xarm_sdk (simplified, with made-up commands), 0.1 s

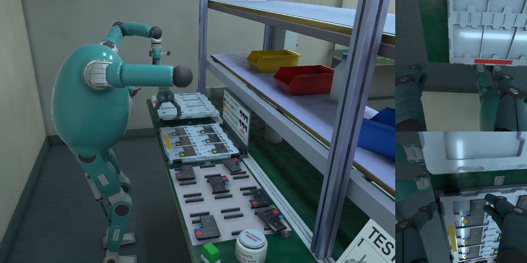R 326 -49 68, 10 -5 -99, 100 1 10, 87, tips 0 -53 145, 12 52 147, -12 51 146. L 315 318 211, 0 1 -100, 0 -100 -1, 126, tips 0 75 145, 12 -74 147, -12 -74 147. Base. Camera 108 -1662 709, 21 89 -40, 98 -22 1
right.set_servo_cartesian([326.1, -49.3, 67.9, 174.3, 3.1, 90.4])
right.set_gripper_position(589)
right.move_thumb(0.0, -53.0, 144.8)
right.move_index(11.5, 52.0, 147.1)
right.move_middle(-11.5, 51.0, 146.4)
left.set_servo_cartesian([315.0, 318.0, 210.9, -179.3, 0.0, -0.2])
left.set_gripper_position(850)
left.move_thumb(0.0, 75.5, 145.1)
left.move_index(11.5, -73.7, 146.6)
left.move_middle(-11.5, -73.7, 146.6)
base.move(0.0, 0.0, 0.0)

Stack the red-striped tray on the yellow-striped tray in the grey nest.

right.set_servo_cartesian([329.2, -49.3, 73.4, 176.8, 2.6, 90.5])
right.set_gripper_position(633)
right.move_thumb(0.0, -59.0, 144.8)
right.move_index(11.5, 58.0, 146.1)
right.move_middle(-11.5, 58.0, 146.4)
left.set_servo_cartesian([318.1, 317.8, 210.9, -181.3, 0.2, -0.2])
left.move_thumb(0.0, 75.4, 145.6)
left.move_index(11.5, -73.4, 146.6)
left.move_middle(-11.5, -73.0, 146.6)
base.move(0.1, -0.2, 0.0)
